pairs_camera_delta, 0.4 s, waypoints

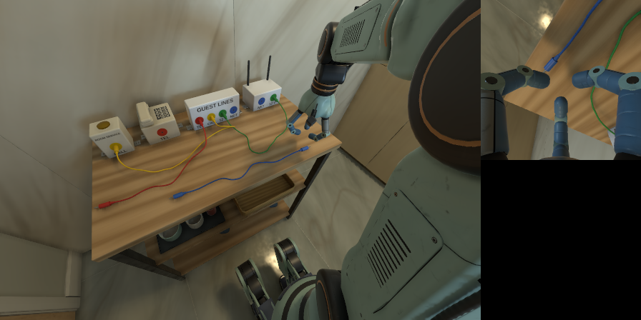R 207 -86 559, -1 62 79, -57 -65 50, 31, tips 0 -23 133, 21 12 133, -20 12 133. Base. Camera 460, 0 -63 -78

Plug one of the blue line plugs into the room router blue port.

position x=+12 y=+13 z=+11 rotation rx=-1.6 ry=+2.6 rz=+2.3 grip=-1 thumb thumb_x=+0 thumb_y=+0 thumb_z=-1 index index_x=+1 index_y=+0 index_z=+0 middle middle_x=+0 middle_y=+0 middle_z=+1 | base forward=+0 left=+0 turn_left=+0.0
